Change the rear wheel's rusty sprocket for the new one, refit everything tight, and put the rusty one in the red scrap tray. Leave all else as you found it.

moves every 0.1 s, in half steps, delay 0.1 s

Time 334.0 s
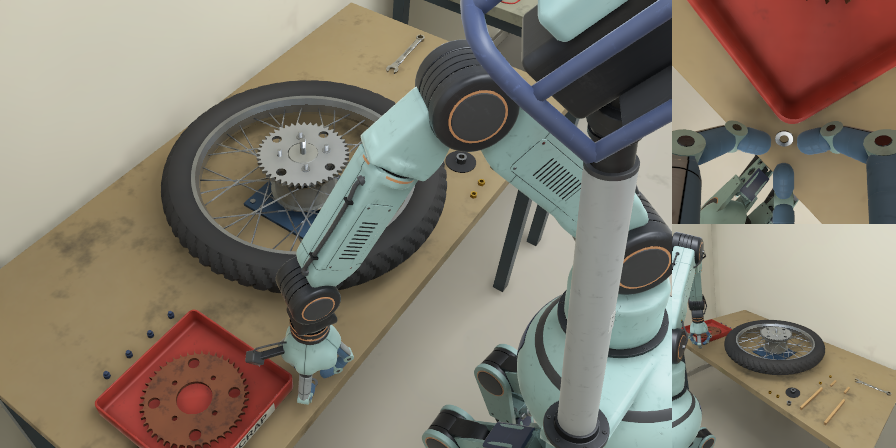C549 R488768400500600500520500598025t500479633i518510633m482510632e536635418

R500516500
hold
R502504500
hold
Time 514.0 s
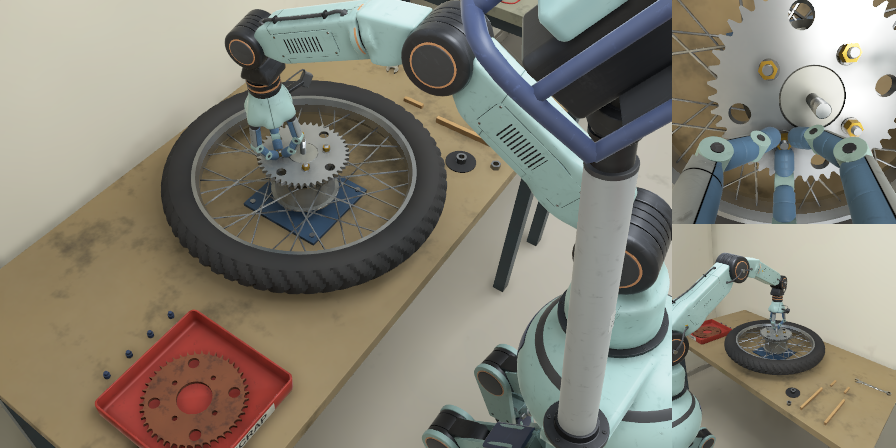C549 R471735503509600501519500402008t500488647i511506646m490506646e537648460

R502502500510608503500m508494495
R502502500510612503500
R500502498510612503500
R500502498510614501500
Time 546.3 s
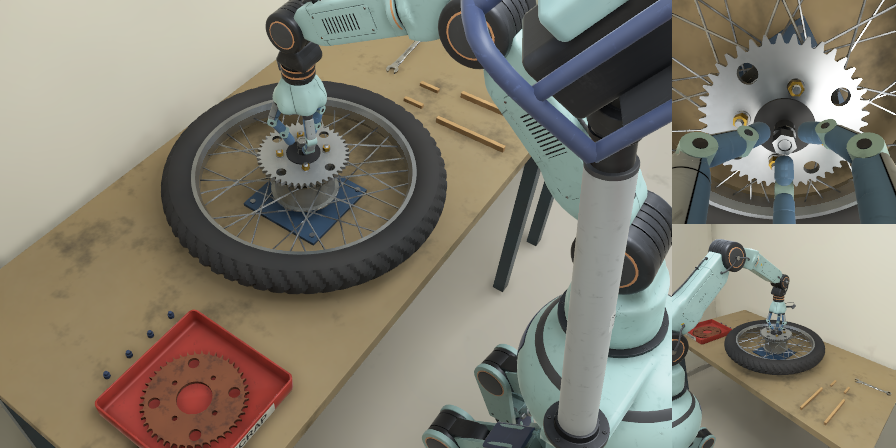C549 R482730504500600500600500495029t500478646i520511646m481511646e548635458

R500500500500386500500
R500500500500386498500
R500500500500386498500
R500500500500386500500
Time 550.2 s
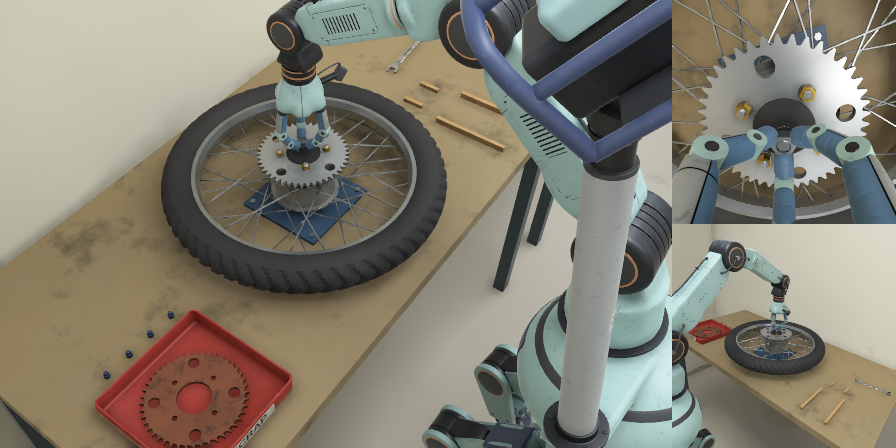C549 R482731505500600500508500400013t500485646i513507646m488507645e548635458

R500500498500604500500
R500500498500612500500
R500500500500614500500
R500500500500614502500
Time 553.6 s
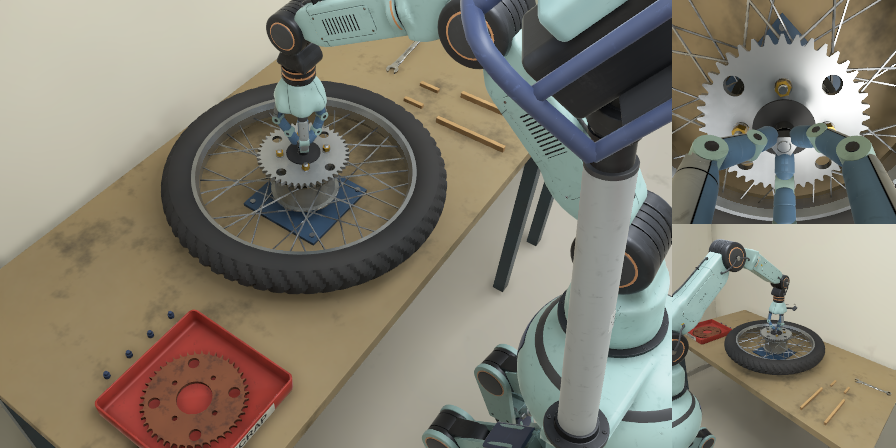C549 R482731505500600500592500460014t500485646i513507646m488508646e548635458

Rt500496500i503502500m497502500
Rt500495500i505503500m495502500
Rm495502500
hold
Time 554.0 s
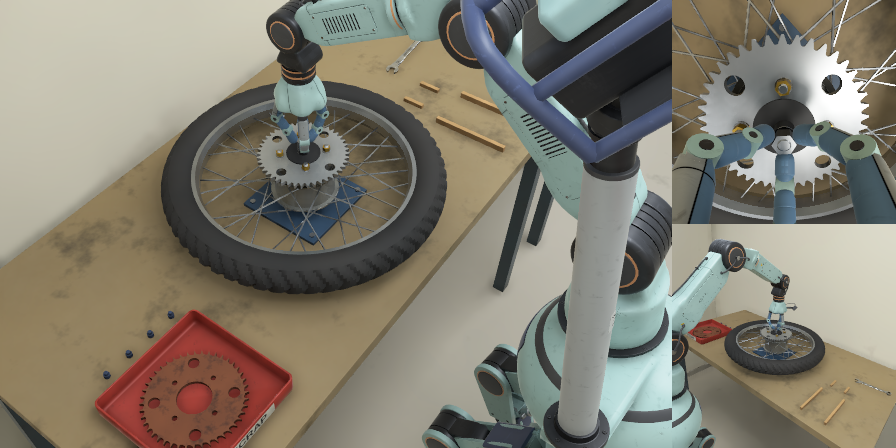C549 R482731505500600500592500460021t500481646i516509646m485510646e548635458

Rt500499500
Rt500499500
hold
R500500500500474500500
R500500500500428500500
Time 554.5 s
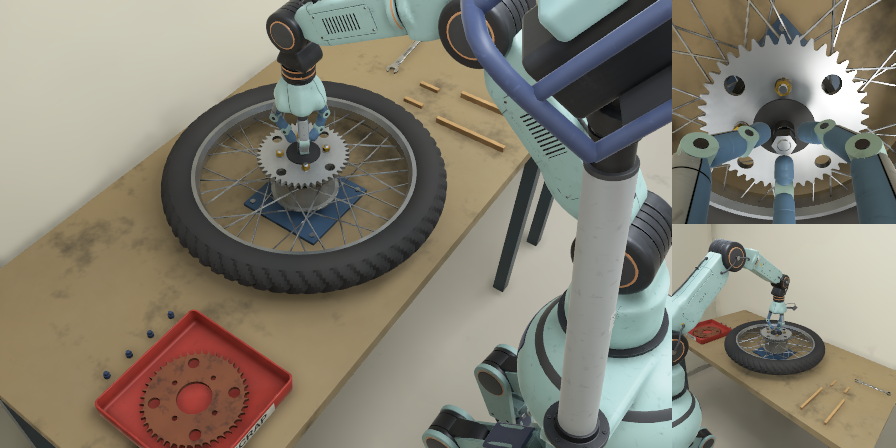C549 R482731505500600500592500460028t500478646i519511647m481511646e548635458

R500502500500398498500
R500502500500388498500
R500500500500384500500
R502500500500384500500
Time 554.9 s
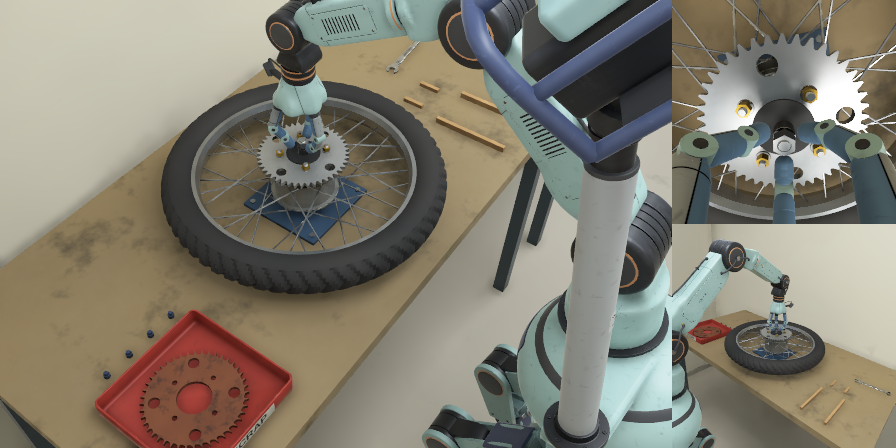C549 R482731505500600500596500527028t500478646i519511647m481511646e548636458

R500500500500384498500
R500500500500386498500
R500500500500388500500
R500500500500386500500
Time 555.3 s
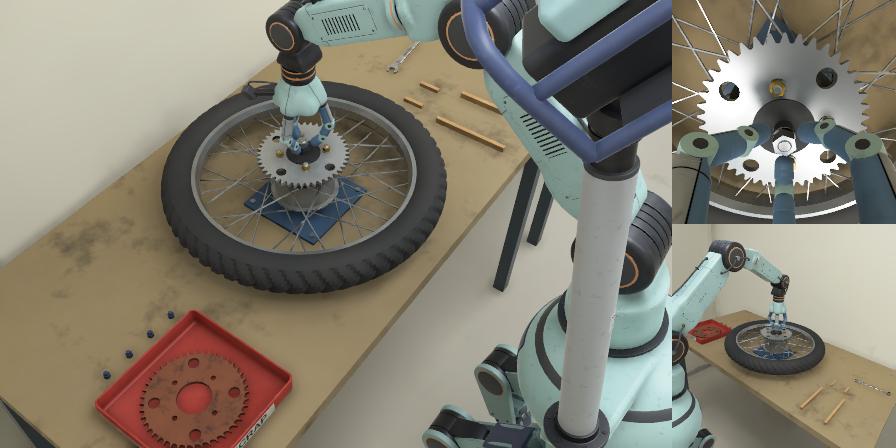C549 R482731505500600500541500591029t500478646i519511647m481511646e548635458

R500500500500386498500
R500500500500386498500
R500500500500384498500
R500500500500386498500
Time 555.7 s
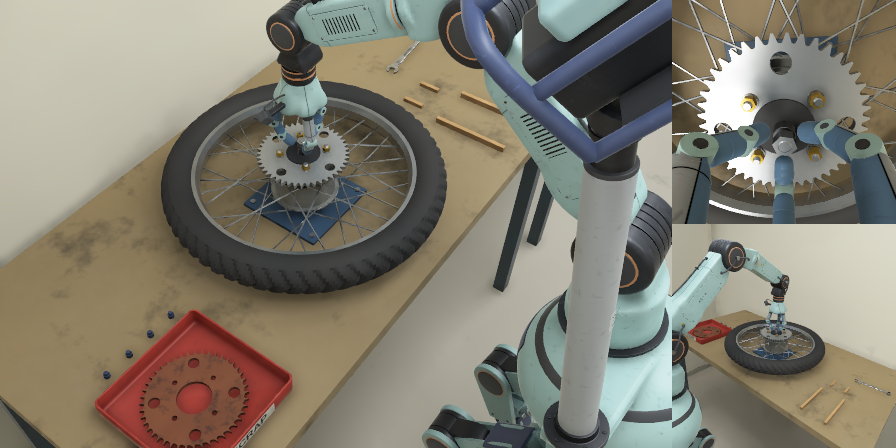C549 R482731504500600500456500590029t500478646i519511647m481511646e548635458

R500500500500384498500
R500500500500386498500
R500500500498386500500
R500500500498386500500
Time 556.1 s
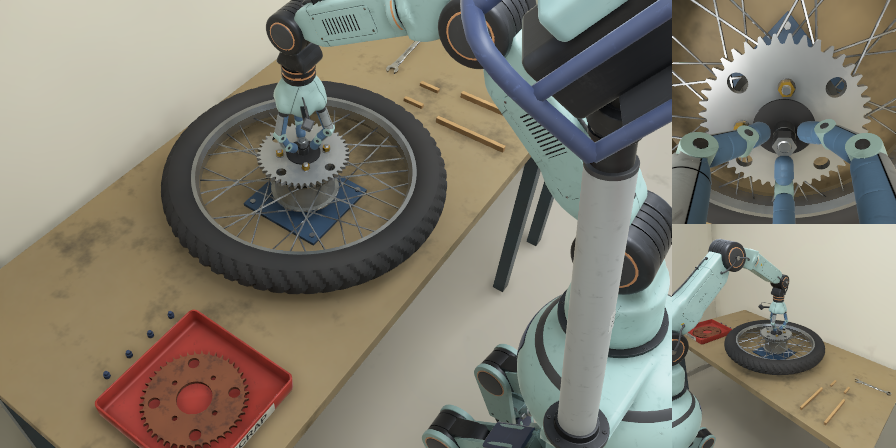C549 R482731505500600500403500524029t500478646i519511647m481511646e548635458

R500500500500384498500
R500500500502384498500
R500500500500384500500
R500500500500384500500
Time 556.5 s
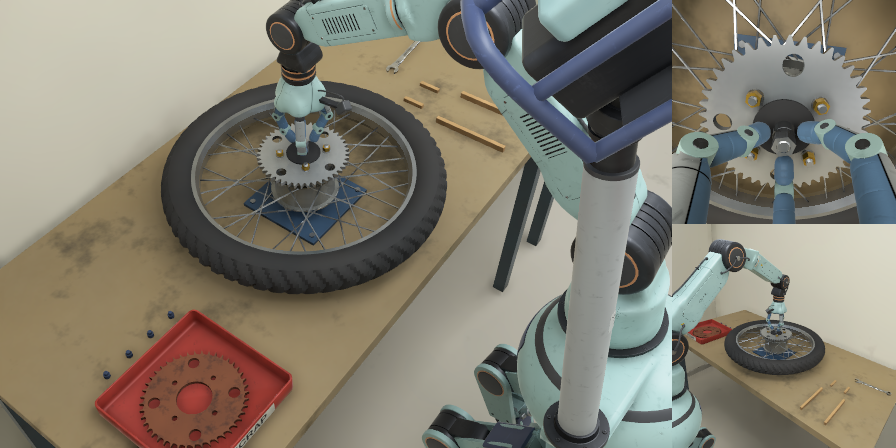C549 R482731505500600500419500442029t500478646i519511647m481511646e548635458

R500500500500384498500
R500500500500386498500
R500500500500412500500
R500500500500458500500
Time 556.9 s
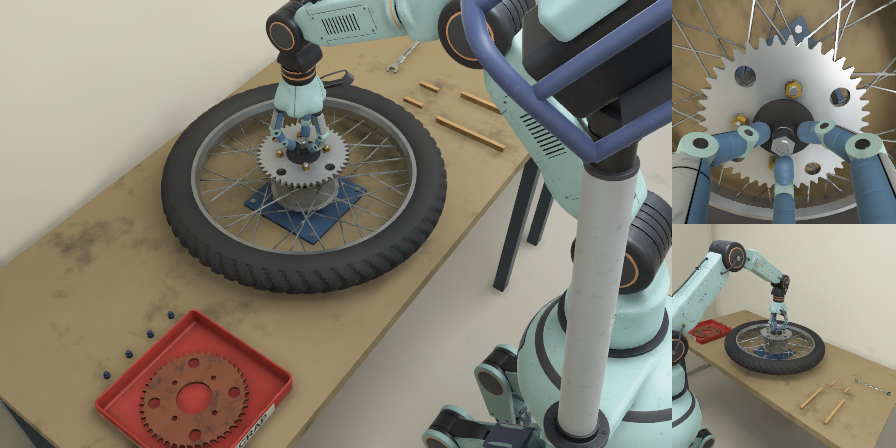C549 R482731505500600500492500400029t500478646i519511647m481511646e548636458

R500500500500490500500
hold
hold
hold
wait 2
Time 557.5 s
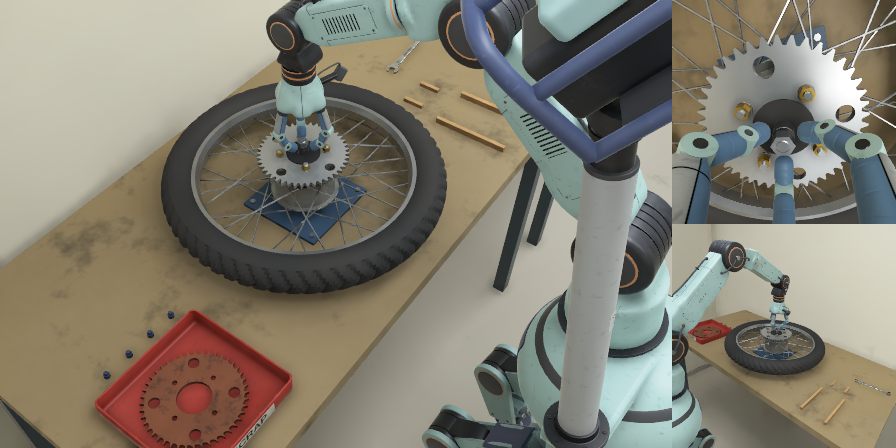C549 R482731505500600500511500401029t500478646i519511647m481511646e548635458

hold
Rt500504501i495498500m503498501
hold
Rt500505500i495497500m504498500
Rt500506500i495497500m505497500
Rt500506500i495497500m505497500
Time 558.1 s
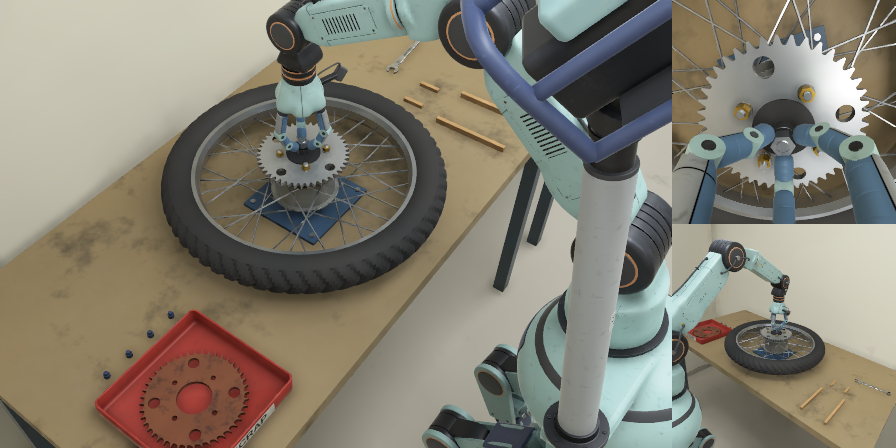C549 R482731505500600500511500401020t500482647i515509647m484509647e548635458

Rt500501500i495497500m505497500
Rt500505497i495497497m505497497
Rt500511494i488493492m512493492
R500502500t500517491i481489487m519489487
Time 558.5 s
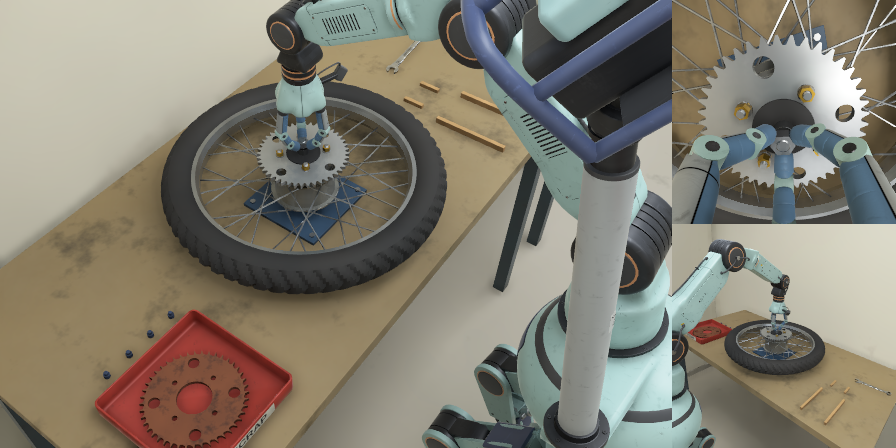C549 R482731504500600500511500401015t500484647i513507647m486508647e548635458

Rt500518491i480488486m520489487
R500500500500526500500
R500500500500572500500i480489487
R500500500500604502500
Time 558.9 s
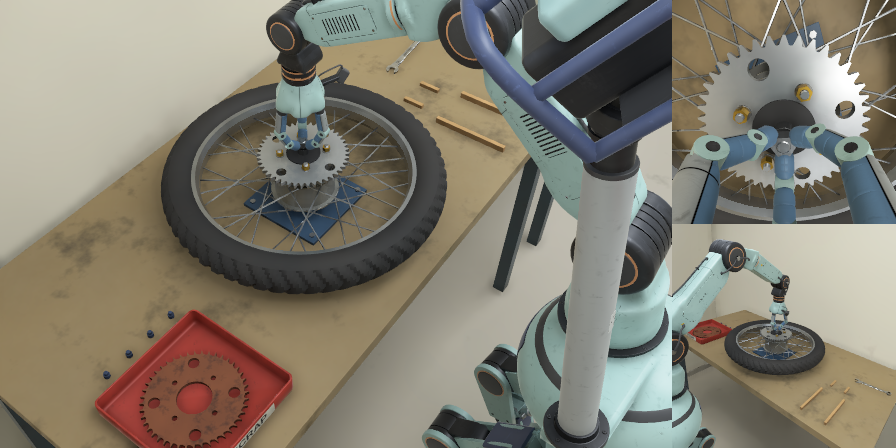C549 R482731505500600500496500400013t500485646i512507646m487508646e548636458

R500500500500614502500
R500500500500614500500
R500500500500616500500
R500500500500616500500
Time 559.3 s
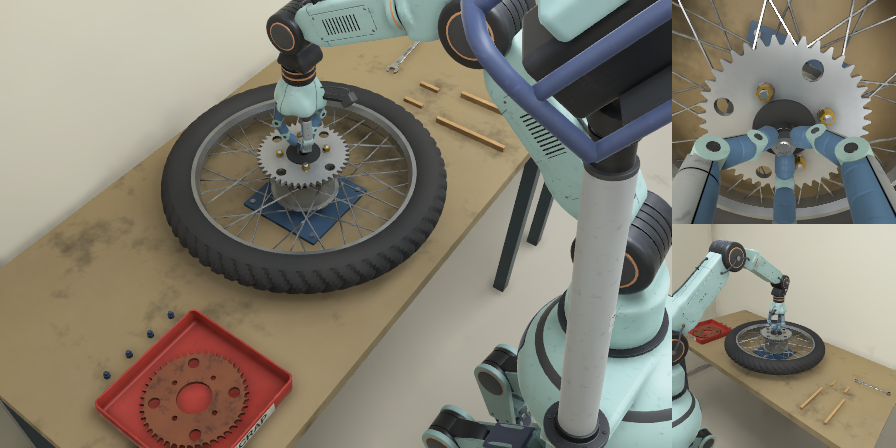C549 R482731505500600500422500437013t500486646i512507646m487508646e548636458

R500500500500616502500
R500500500500614502500
R500500500500614502500t500516492m519487488
R500500500500616500500
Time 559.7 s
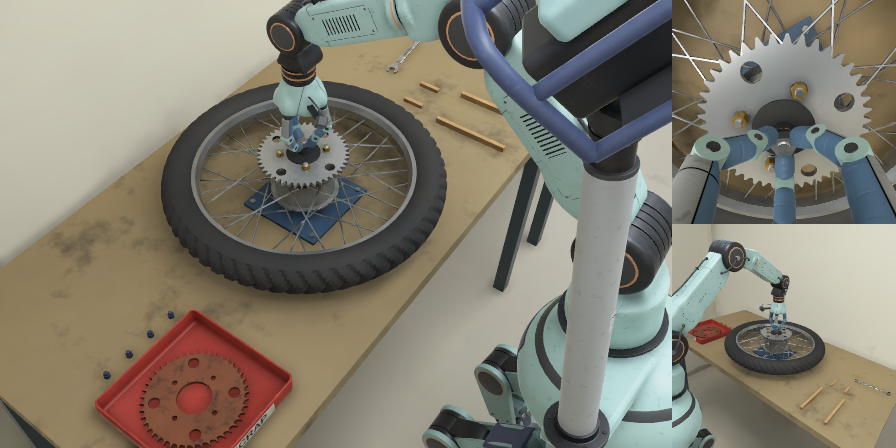C549 R482731505500600500402500519013t500486646i512507646m487508646e548635458

R500500500500616500500
R500500500500616502500
R502500500500616502500
R502500500500614502500
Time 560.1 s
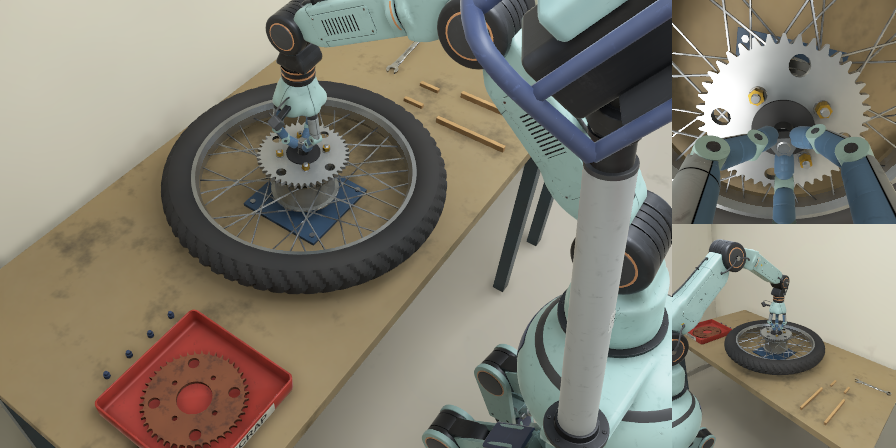C549 R482731505500600500452500588013t500486646i512508646m487508646e548636458

R500500500500616500500
R502500500500616500500
R502500498500614502500
R502500498500614502500
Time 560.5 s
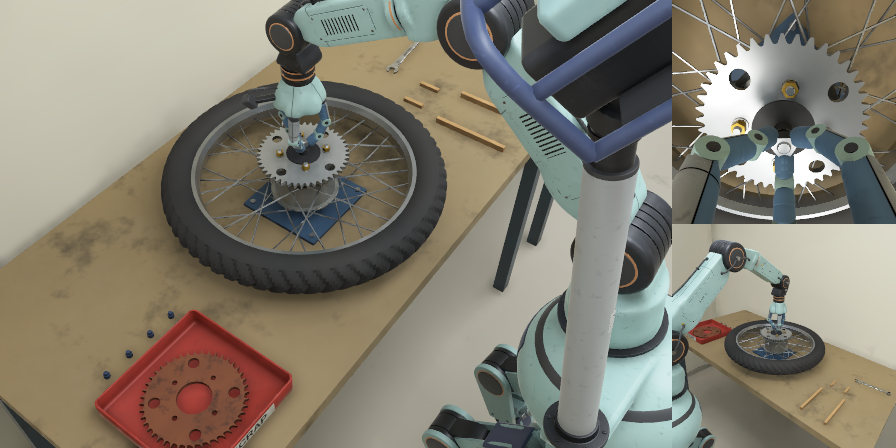C549 R482731505500600500537500593013t500486646i512507646m487508646e548636458

R502500498500614500500
R500500498500616500500
R500500498500614502500
R500500498500616502500
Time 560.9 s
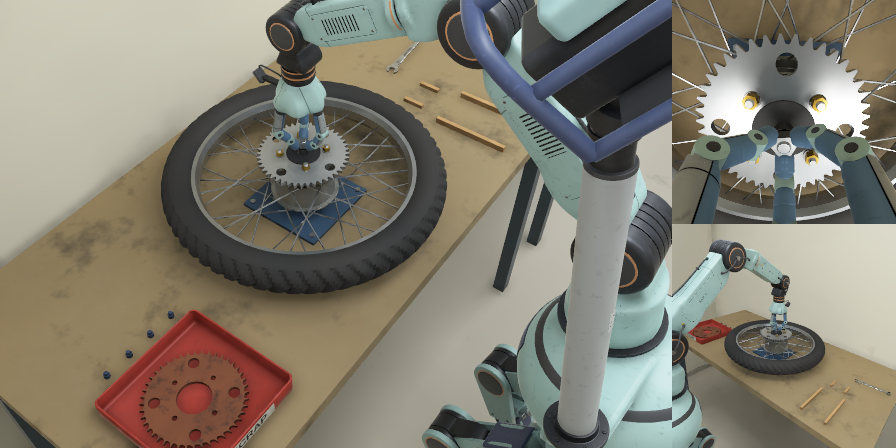C549 R482731505500600500595500532013t500486646i512507646m488508646e548636458

R500500498500616500500
R500500498500588500500
R500500498500542500500
hold
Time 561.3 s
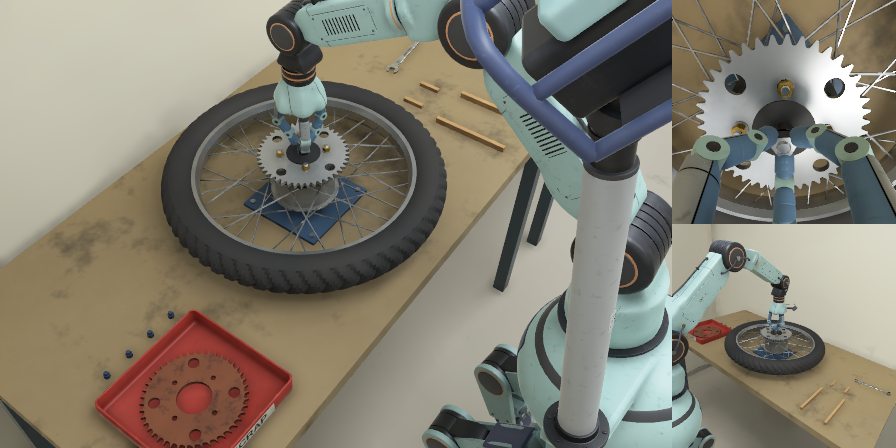C549 R482731505500600500592500462013t500485647i512507646m488508646e548636458

hold
Rt500512494i484491491m514490491
Rt500504498i494497497m505497497
R500498498t500499500i501500500m499501500
Rt500497500i503502500m497502500
Rt500495500i504502500m496502500
Rt500494499i506504499m494503500
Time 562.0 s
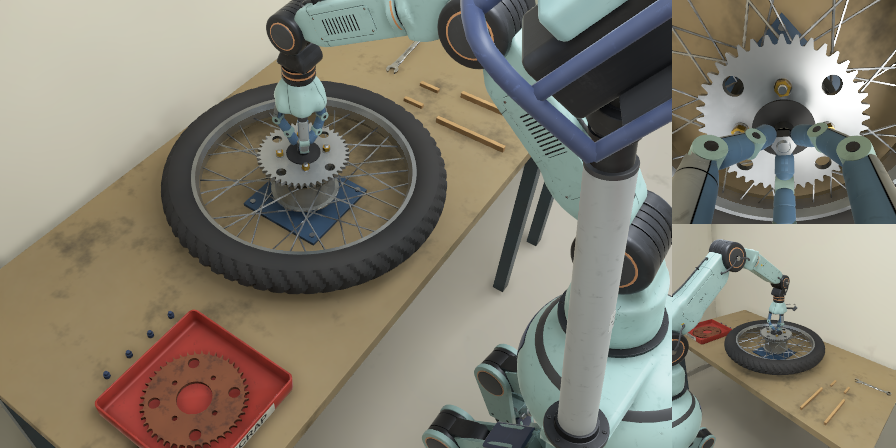C549 R482731505500600500592500460018t500483647i515508647m486509646e548636458

Rm496502500
Rt500498500i503502500
hold
hold
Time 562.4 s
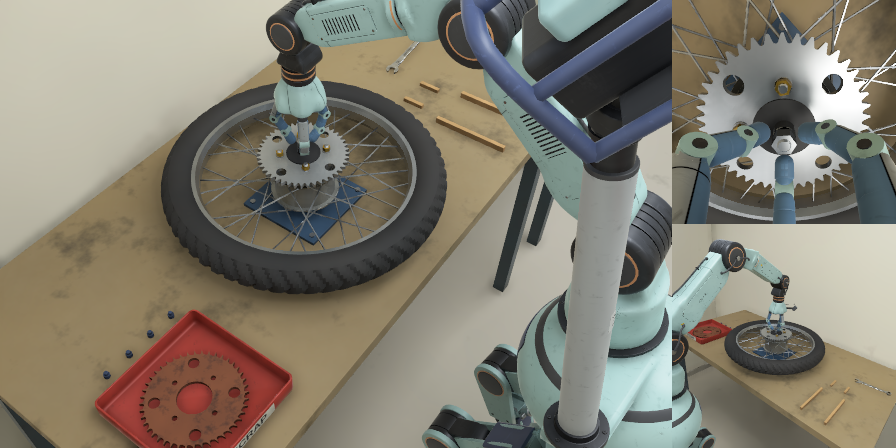C549 R482731504500600500592500460029t500477646i520512646m481511646e548635458

R500500500500492500500i499500500
R500500500500452500500
R500502500500408500500
R500502500500390500500
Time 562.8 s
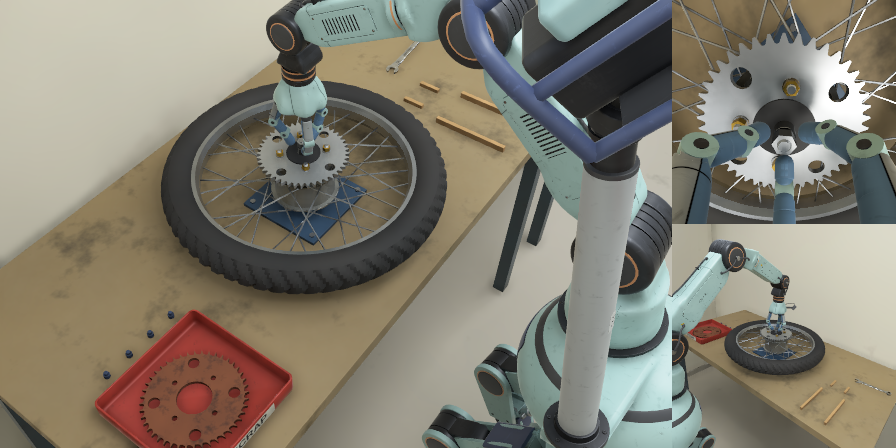C549 R482731504500600500599500485029t500478647i519512646m481511646e548635458

R500500500500386498500
R500500500500386498500
R500500500500384500500
R500500500500386500500
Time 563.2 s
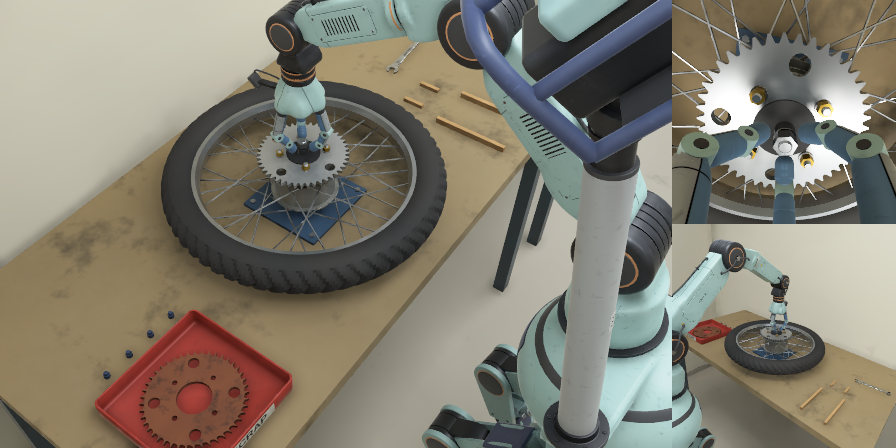C549 R482731504500600500576500566029t500478647i519512646m481511646e548636458

R500500500500386498500
R500500500500386498500
R500500500500386500500
R500500500500384500500
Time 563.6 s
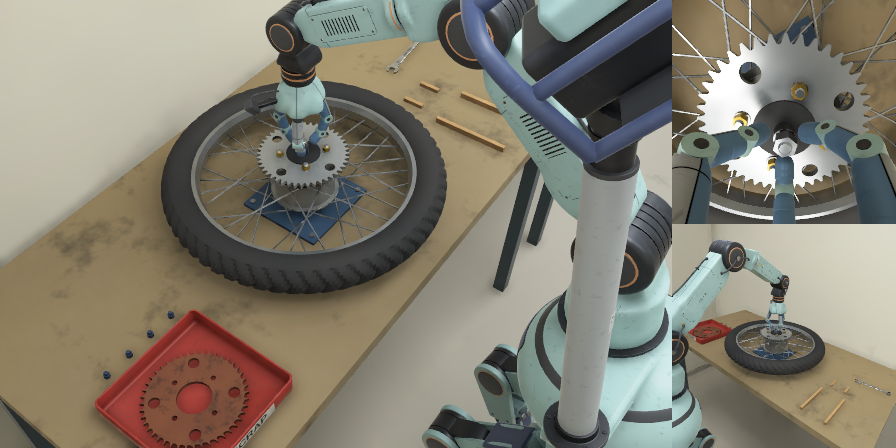C549 R482731504500600500499500600029t500478647i519512646m481511646e548636458

R500500500500386498500
R500500500500386498500
R500500500500386498500
R500500500500384498500
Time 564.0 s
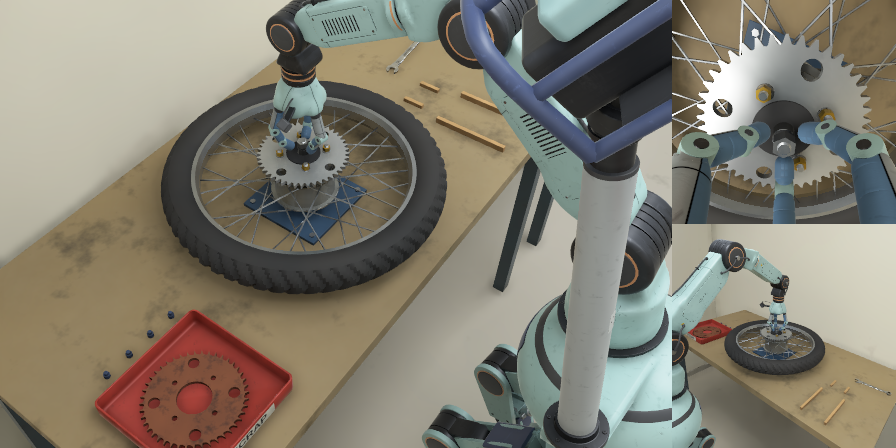C549 R482731504500600500423500564029t500478647i519512646m481511646e548635458

R500500500500384498500
R500500500500384500500
R500500500500386500500
R500500500500384498500
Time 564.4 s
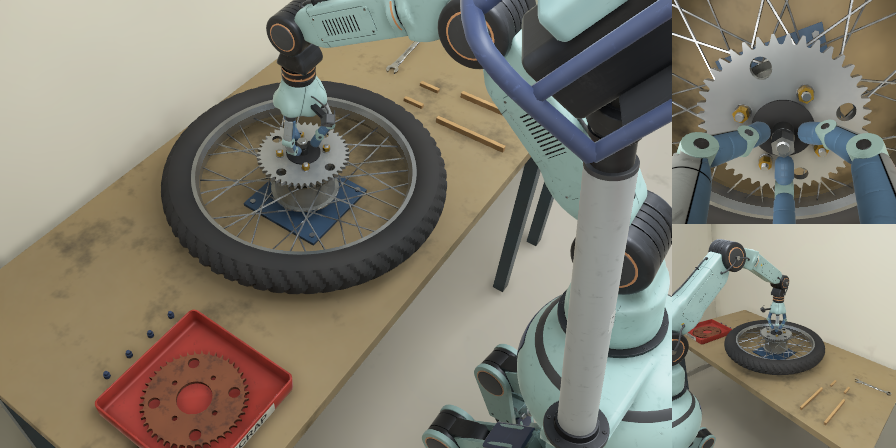C549 R482731504500600500402500481029t500478647i519512646m481511646e548635458

R500500500500386498500
R500500500500386498500
R500500500500384498500
R500500500500384500500
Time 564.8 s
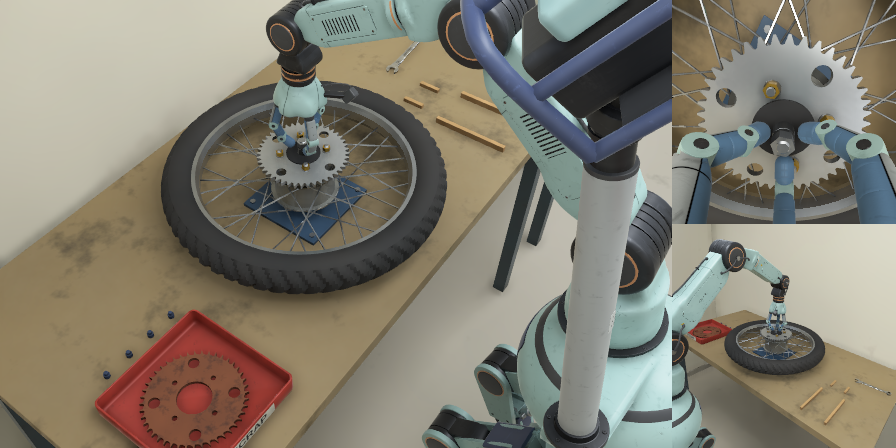C549 R482731504500600500451500413029t500478647i519512646m481511646e548636458

R500500500500392500500
R500500500500434500500
R500500500500476500500
hold
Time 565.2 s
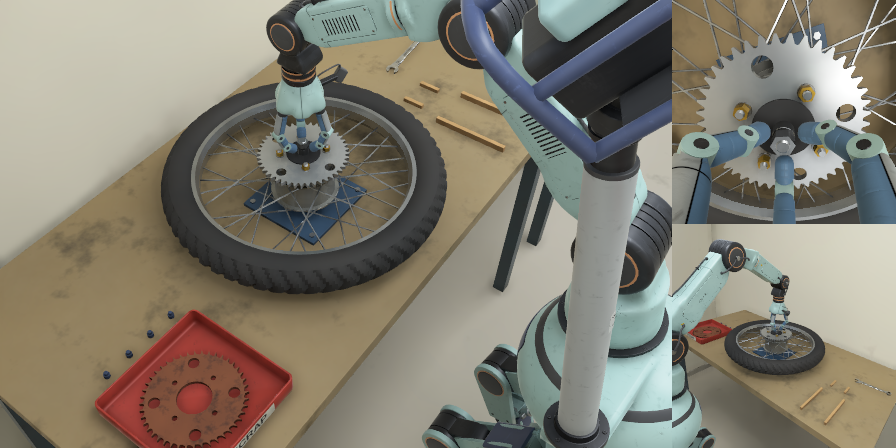C549 R482731504500600500511500401029t500478647i519512646m481511646e548635458

hold
Rt500505500i496497500m504497500
hold
Rt500505500i496497500
Rt500505500i496497500m504498500
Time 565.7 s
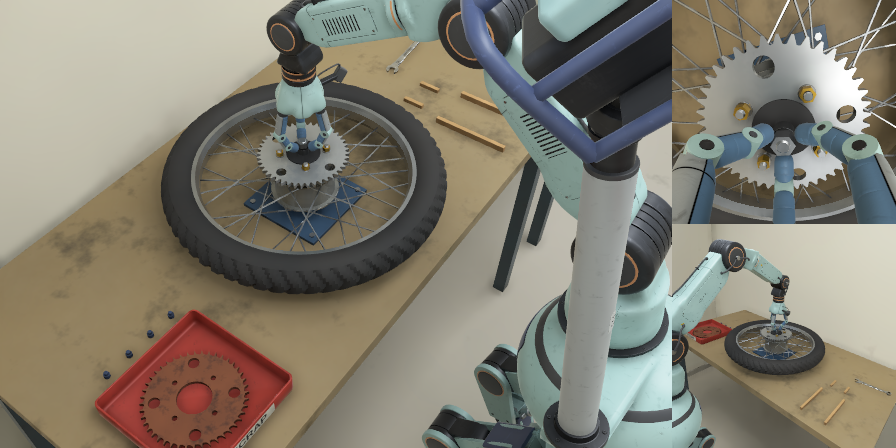C549 R482731504500600500512500401021t500482647i516509647m484509646e548635458

Rt500505500i496498500m504498500
Rt500500499i496498500m504498500
Rt500504498i496498498m503498498
Rt500510495i489494494m511494494
Rt500517492i483490489m517490489
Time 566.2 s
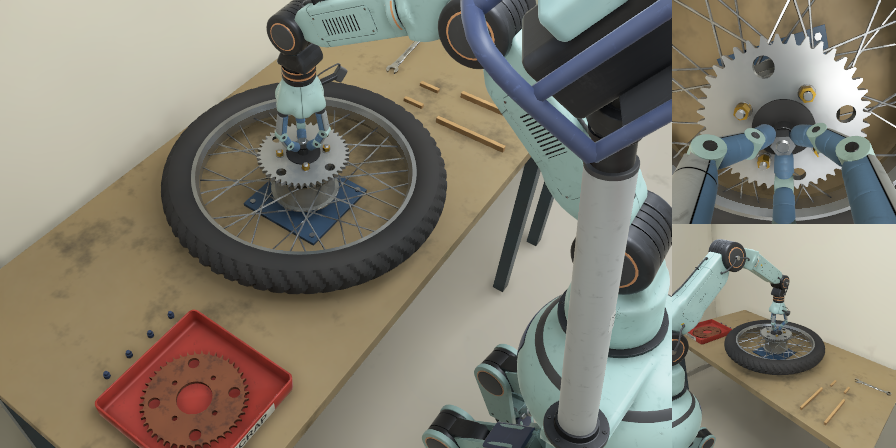C549 R482731504500600500511500401015t500484647i513507647m487508646e548635458

Rt500518491i481489487m519489487
R500500500500508500500
R500500500500548500500
R500498500500592500500m518489488
R500498498500610500500
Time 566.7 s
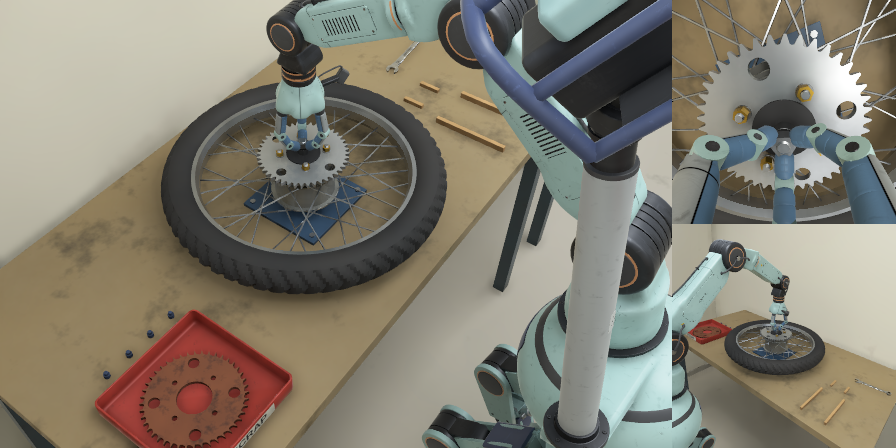C549 R482732505500600500496500400013t500485646i513507646m488508646e548636458

R500500498500614502500
R500500500500614502500
R500498500500616500500
R500498500500616500500
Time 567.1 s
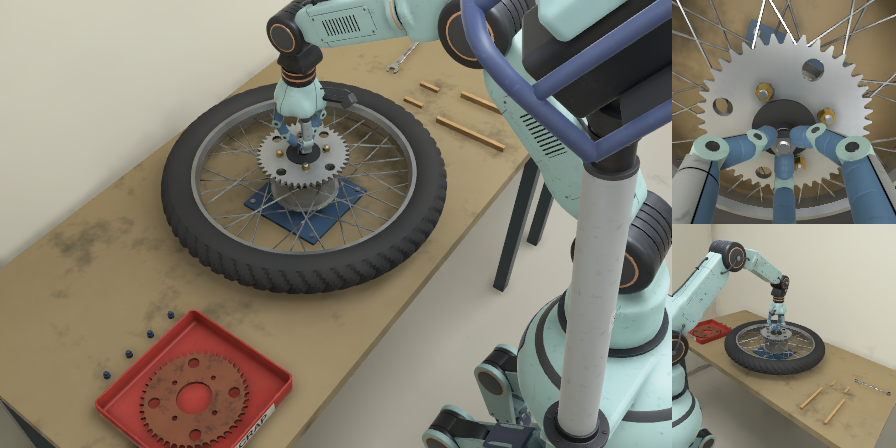C549 R482732505500600500422500437013t500485646i512507646m488507646e548636458

R500500500500616502500
R500498498500614502500
R500498498500614502500
R500500500500616502500
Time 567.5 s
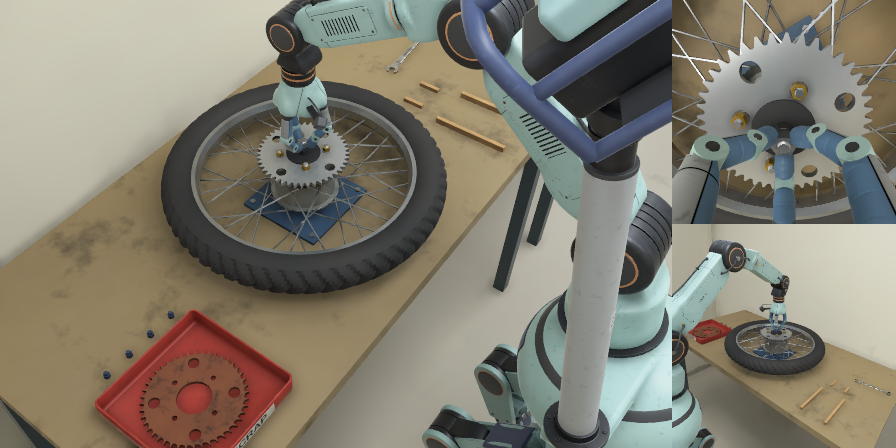C549 R482732505500600500402500520013t500485646i512507646m487508646e548636458

R500498500500616502500
R500498500500614502500
R500498498500614502500
R500498498500616500500
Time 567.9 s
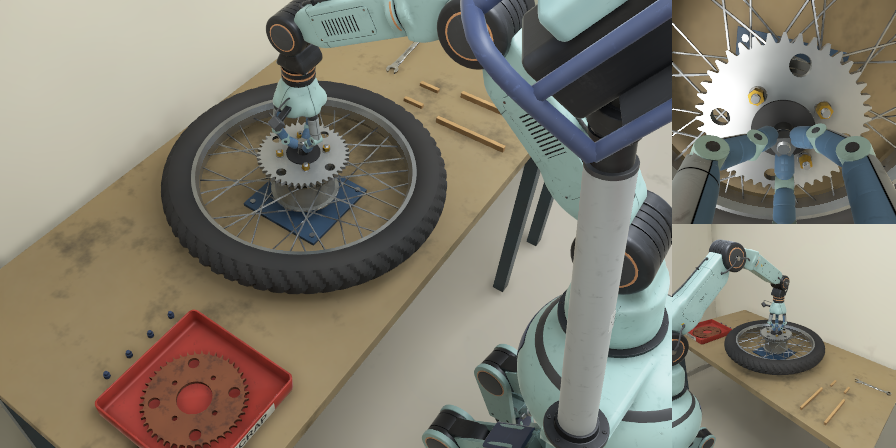C549 R482732505500600500452500587013t500485646i512507646m487508646e548636458

R500498500500616500500t500516492i482488488m518487488
R500498500500614502500
R500498500500614502500
R500500498500616502500
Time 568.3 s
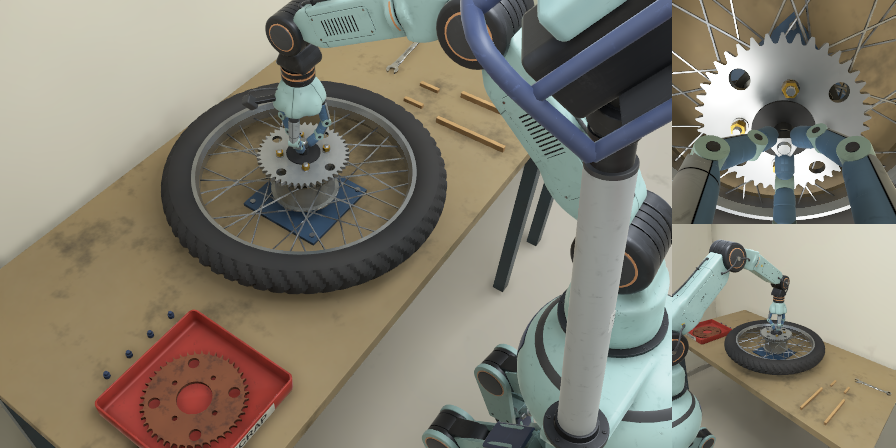C549 R482732505500600500536500593013t500486646i513507646m488508646e548636459

R500500498500616500500
R500498498500616500500
R500498500502614500500
R500498498502614500500
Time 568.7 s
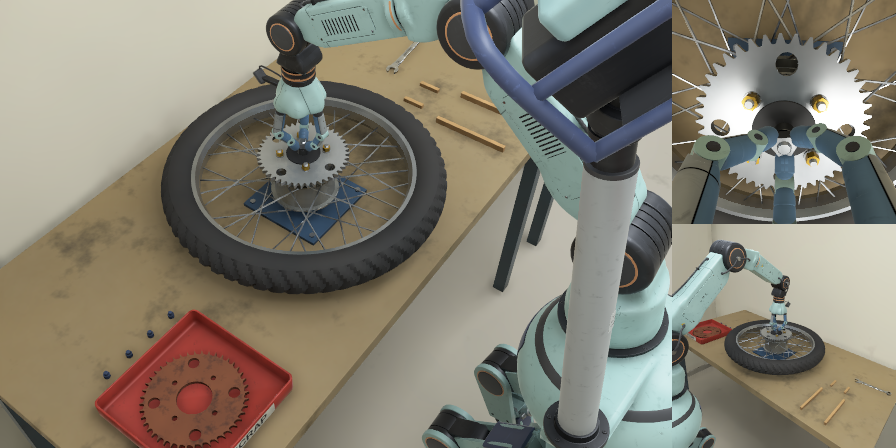C549 R482732505500600499595500532013t500486646i513507646m488508646e548636459

R500500498500606502500
R500500500500566502500
R500498500500524500500
hold
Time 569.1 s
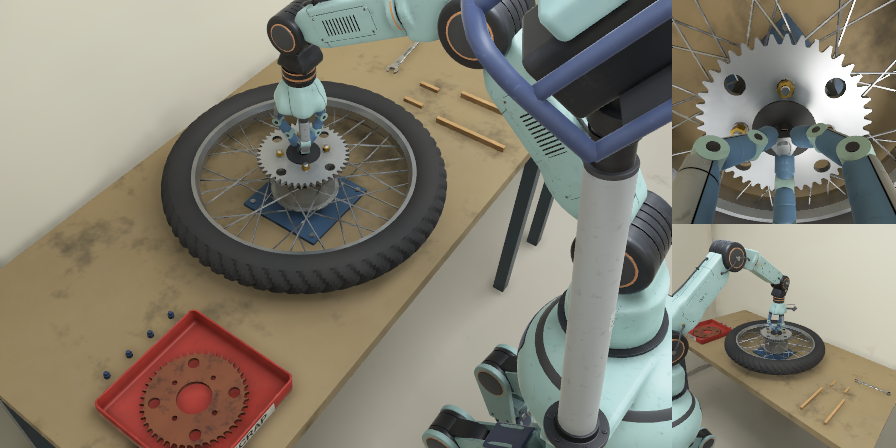C549 R482732505500600500592500462013t500486646i513507646m488508646e548636458

hold
Rt500512494i485491491m513490492
Rt500504498i495497497m505496497
R500498498t500499500i501500500m499501500
Rt500497500i503501500m497502500
R500498500t500495500i504502500m496502500
Rt500494500i505503500m494503500
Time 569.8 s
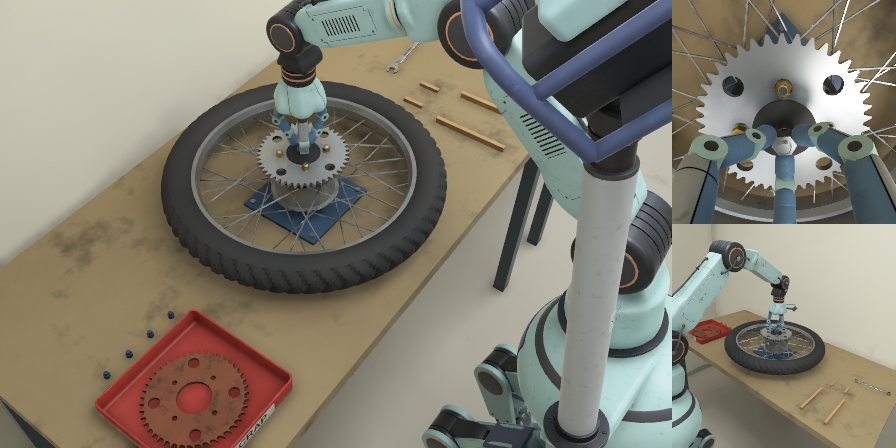C549 R482732504500600500592500460018t500483647i515508647m486509646e548636458

Rm496502500
Ri502502500
hold
Rm499500501
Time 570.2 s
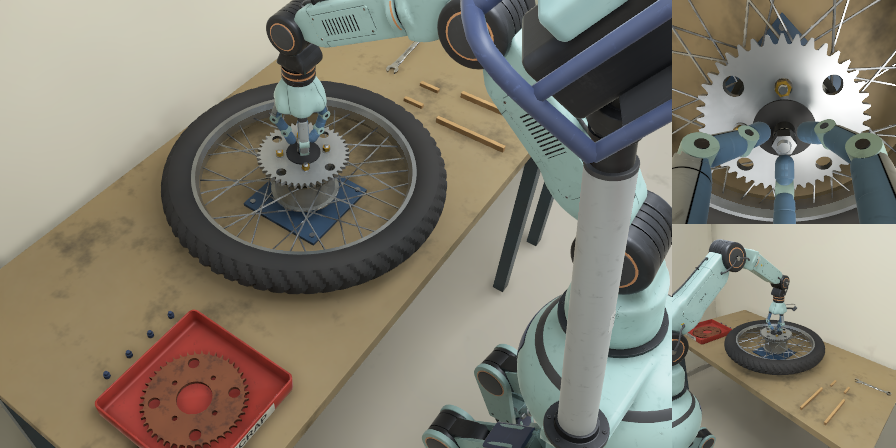C549 R482731505500600500592500460029t500477647i520511646m481511646e548636458

R500500500500492500500
R500500500500452500500
R500502500500408498500
R500502500500388498500
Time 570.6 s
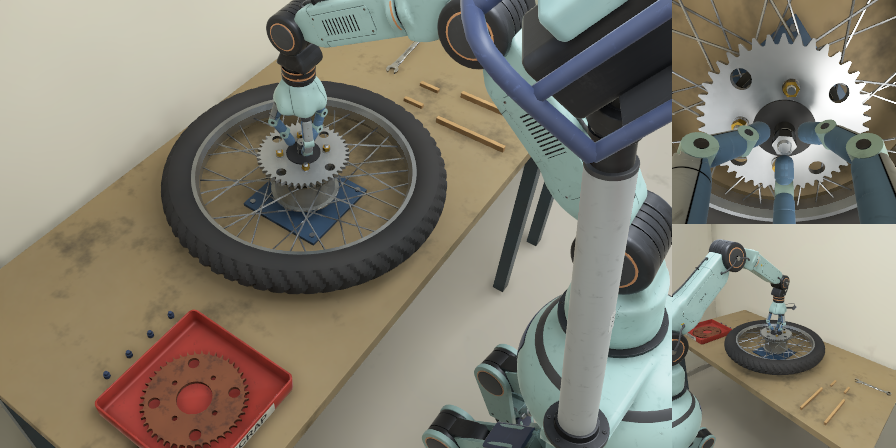C549 R482731505500600500599500485029t500477647i519511646m480512647e548636458

R500500500500386500500
R500500500500386500500
R500500500500386498500
R500500500500386498500
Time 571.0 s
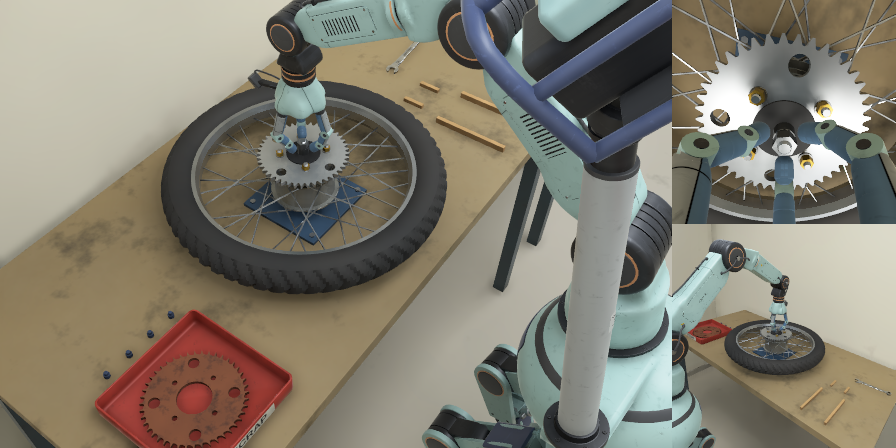C549 R482732505500600500576500565029t500477647i519511646m480512647e548636458

R500500500500384500500
R500500500498384500500
R500500500500384498500
R500500500500384498500
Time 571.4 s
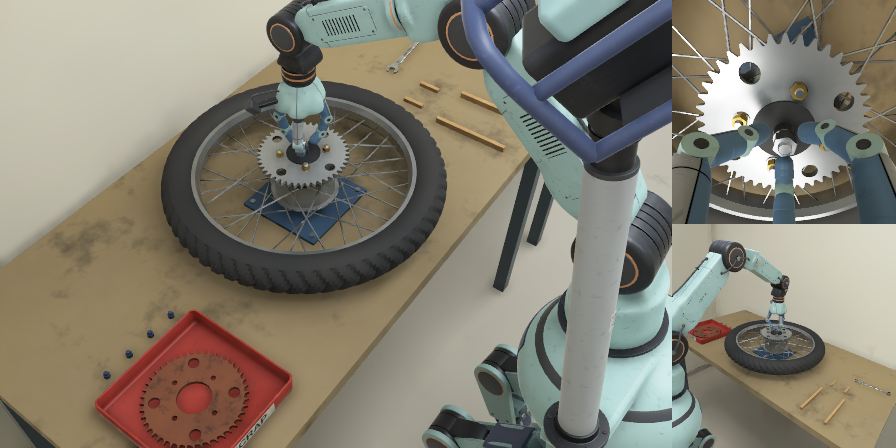C549 R482732504500600500499500600029t500477647i519511646m480512647e548636458

R500500500500384498500
R500500500500386500500
R500500500500386500500
R500500500500384498500
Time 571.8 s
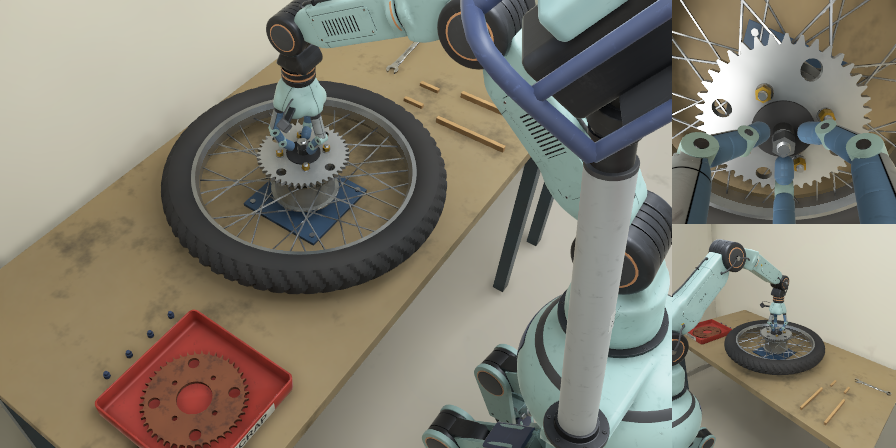C549 R482732504500600500423499563029t500477647i519511646m480512647e548636458

R500500500500384498500
R500500500500386498500
R500500500500386498500
R500500500500386498500
